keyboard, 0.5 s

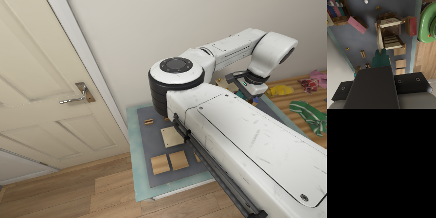R 310 409 345, 0 100 0, 26 0 -97, 3. Base. Camera 681, 0 80 60, 100 0 0

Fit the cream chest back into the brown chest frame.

> f90 w1 x2
